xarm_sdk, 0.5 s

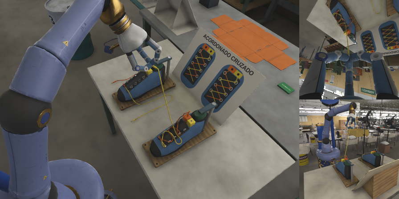R 531 137 408, 41 -38 -83, 86 46 21, 0, tips 0 -9 132, 8 6 132, -5 3 131. Base. Camera 279 -277 856, 31 53 -79, 86 -50 0
arm.set_servo_cartesian([531.3, 137.5, 407.6, 165.6, 30.9, 110.4])
arm.set_gripper_position(2)
arm.move_thumb(0.0, -9.3, 132.2)
arm.move_index(8.2, 5.5, 132.3)
arm.move_middle(-4.6, 2.8, 131.0)
base.move(0.0, 0.0, 0.0)

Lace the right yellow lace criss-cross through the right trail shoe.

arm.set_servo_cartesian([524.2, 143.0, 456.0, 165.6, 27.2, 125.7])
arm.set_gripper_position(0)
arm.move_thumb(0.0, -4.8, 129.4)
arm.move_index(1.4, 0.6, 127.3)
arm.move_middle(-0.2, 0.0, 127.6)
base.move(0.0, 0.1, 0.0)
